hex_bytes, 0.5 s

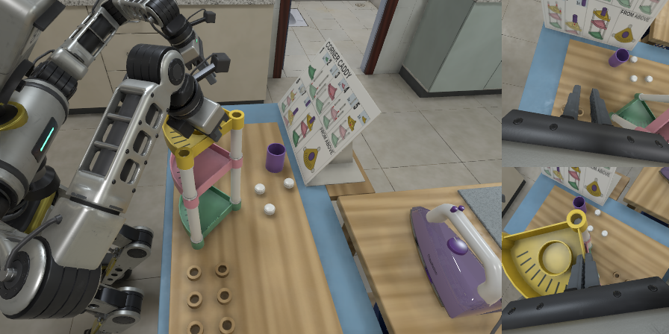R -56 406 478, 30 87 39, 80 0 -61, 2. L -91 470 795, 49 87 7, 15 0 -99, 18. Camera 726, 3 72 69, 100 -4 0

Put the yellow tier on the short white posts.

7FC8008047FB80F7FED5A800800800800800800D5A
